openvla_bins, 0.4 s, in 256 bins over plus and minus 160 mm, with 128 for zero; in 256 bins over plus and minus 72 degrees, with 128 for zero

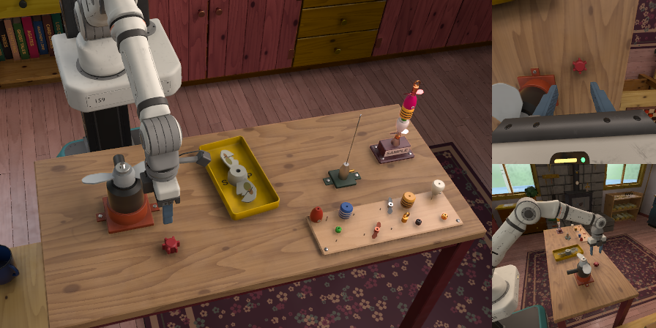R -181 97 1311, -7 68 73, 32 71 -63, 54. Camera 1176, 7 -68 -73

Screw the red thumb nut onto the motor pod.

134 169 159 128 129 130 126
